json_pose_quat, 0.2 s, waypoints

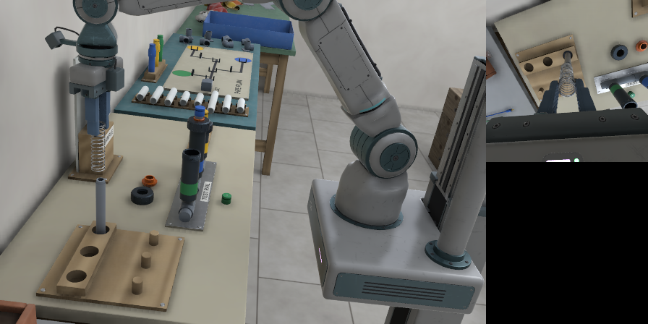R 631 122 1079, -1 1 -100, -23 -97 -1, 26. Camera 389 1003 1469, -3 -90 -44, -99 -2 12
{"arm": {"position": [0.631, 0.122, 1.079], "rotation": [0.003, -0.993, 0.117, 0.003], "gripper": 0.026}}

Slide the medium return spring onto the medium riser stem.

{"arm": {"position": [0.628, 0.121, 1.068], "gripper": 0.020}}
